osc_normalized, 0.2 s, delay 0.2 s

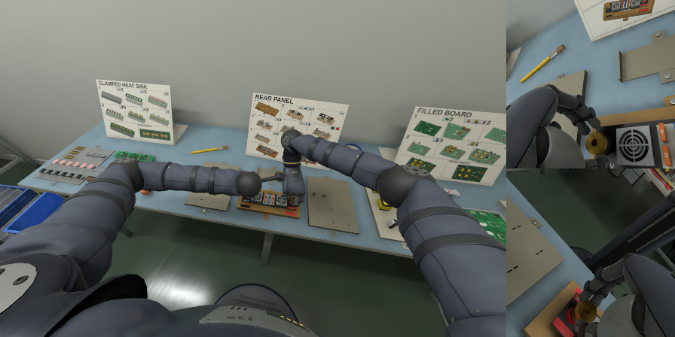R 485 -70 870, 0 0 -100, -96 -29 0, 20, tips 14 29 124, 24 63 126, 7 64 125, -10 43 56, -22 42 51. L 483 111 865, 0 0 -100, -89 -45 0, 32, tips 15 -24 124, 24 -70 125, 6 -70 125, -10 -40 66, -21 -39 59. Base. Camera 127 15 1427, 64 13 -76, 19 -98 0

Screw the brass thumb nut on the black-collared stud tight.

[0.001, 0.001, -0.010, 0.000, 0.000, 0.000, 0.90, 0.000, 0.000, 0.000, 0.000, 0.000, 0.000, 0.000, 0.000, 0.000, 0.000, 0.000, 0.000, 0.000, 0.000, 0.000, 0.000, 0.000, 0.000, 0.000, 0.000, 0.000, 0.34, 0.000, 0.000, 0.000, 0.000, 0.000, 0.000, 0.000, 0.000, 0.000, 0.000, 0.000, 0.000, 0.000, 0.000, 0.000, 0.000, 0.000, 0.000]
